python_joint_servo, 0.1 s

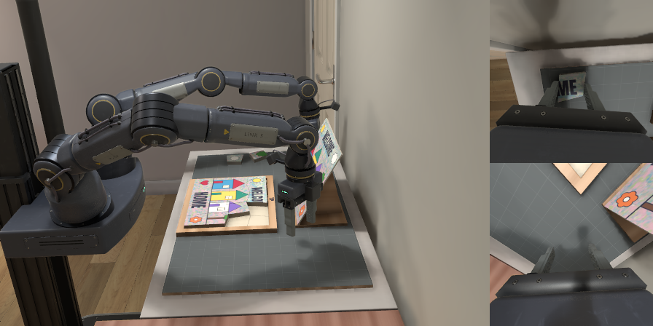R joints 19 56 31 57 -47 76 -124, 624 -279 83, 0 0 -100, 68 74 0, 67. L joints 7 76 -5 20 -12 73 -16, 729 301 31, 15 -2 -99, -15 -99 0, 50. Torso joints 506. Base. Camera 535 -1330 697, -3 92 -39, 100 1 -6
right.servo_j([0.326, 0.983, 0.535, 1.000, -0.819, 1.330, -2.159])
right.gripper.move(0.067)
left.servo_j([0.130, 1.328, -0.094, 0.341, -0.214, 1.272, -0.285])
left.gripper.move(0.050)
torso.move(0.506)
base.move(0.000, 0.000, 0.000)

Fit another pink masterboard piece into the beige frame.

left.servo_j([0.127, 1.319, -0.094, 0.342, -0.214, 1.280, -0.284])
left.gripper.move(0.048)
